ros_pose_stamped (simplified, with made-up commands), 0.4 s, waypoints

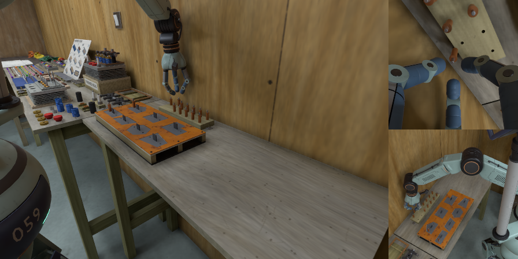R 296 594 55, 8 7 -99, -91 40 -5, 23, tips 0 -19 146, 17 10 146, -17 10 146. Base. Camera 343 -292 289, 2 91 -42, 100 -3 -2
pose: {position: {x: 0.2957, y: 0.5938, z: 0.0548}, orientation: {x: -0.546, y: 0.836, z: 0.007, w: 0.055}}
gripper: {position: 0.0228}
thumb: {thumb_x: 0.0000, thumb_y: -0.0189, thumb_z: 0.1465}
index: {index_x: 0.0168, index_y: 0.0096, index_z: 0.1464}
middle: {middle_x: -0.0171, middle_y: 0.0101, middle_z: 0.1464}
base: {forward: 0.0000, left: 0.0000, turn_left: 0.000}

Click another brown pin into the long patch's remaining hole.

pose: {position: {x: 0.2983, y: 0.5949, z: 0.0469}, orientation: {x: -0.546, y: 0.836, z: 0.007, w: 0.059}}
gripper: {position: 0.0231}
thumb: {thumb_x: 0.0000, thumb_y: -0.0190, thumb_z: 0.1458}
index: {index_x: 0.0171, index_y: 0.0097, index_z: 0.1458}
middle: {middle_x: -0.0171, middle_y: 0.0102, middle_z: 0.1457}
base: {forward: -0.0008, left: 0.0000, turn_left: 0.000}
